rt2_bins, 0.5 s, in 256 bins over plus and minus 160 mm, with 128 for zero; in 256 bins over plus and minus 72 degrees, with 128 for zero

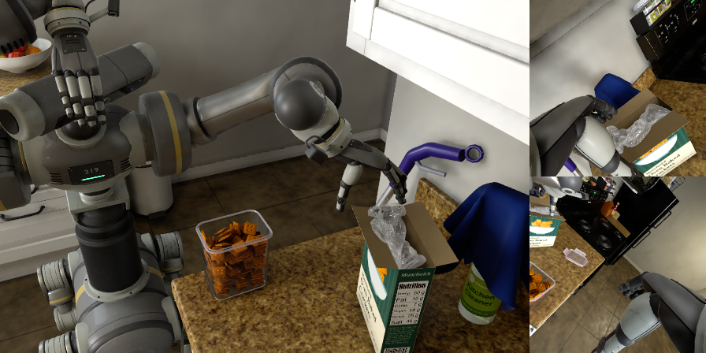R 431 28 1322, 0 0 -100, 100 0 0, 81, tips 13 -10 103, 18 89 104, 3 90 105, -11 90 102, -24 88 86. L 677 405 1194, 14 9 -99, -31 -94 -13, 81, tips 13 10 103, 17 -89 104, 4 -89 105, -10 -90 102, -24 -87 86. Camera 1166 9 1637, -77 33 -55, 39 92 0

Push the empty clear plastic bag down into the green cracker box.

0 128 128 128 128 128 128 0 128 128 128 128 128 128 128 128 128 128 128 128 128 128 128 120 122 88 113 132 128 1 128 128 128 128 128 128 128 128 128 128 128 128 128 128 128
